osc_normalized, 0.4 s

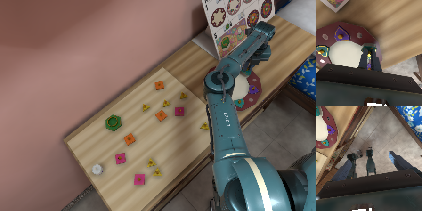R 371 -189 1053, 0 0 -100, 0 -100 0, 110. L 579 20 876, -1 -1 -100, -13 -99 1, 11. Base. Camera 45 357 1668, 44 8 -89, -5 -99 -11

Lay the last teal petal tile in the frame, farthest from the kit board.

[0.000, 0.000, 0.000, 0.000, 0.000, 0.000, -1.00, -0.001, -0.007, -0.029, -0.001, 0.001, -0.012, 0.86, 0.000, 0.000, 0.000]
